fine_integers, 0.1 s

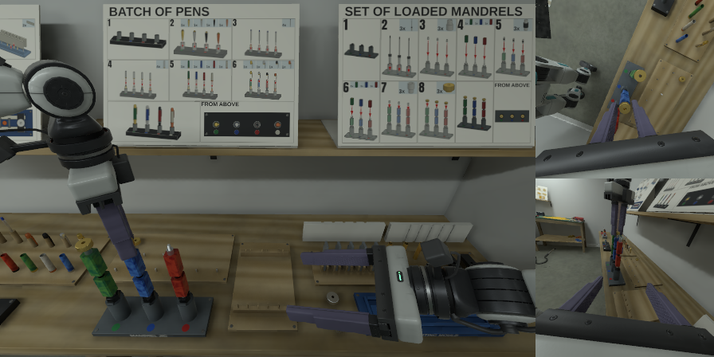R 422 -35 1000, 23 91 -34, 97 -24 0, 100. L 440 277 1054, 0 0 -100, 80 59 0, 34. Base. Head 4 31. Camera 160 7 1367, 85 6 -52, 7 -100 0
42231,-3501,100018,-16694,-12988,-11713,9969,44018,27735,105392,-14131,-28020,15,3362,0,0,0,719,5419

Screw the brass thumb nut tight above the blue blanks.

42231,-3523,99986,-16699,-12982,-11713,9969,44011,27717,105355,-13683,-28256,7,1162,-1,-1,-1,725,5420
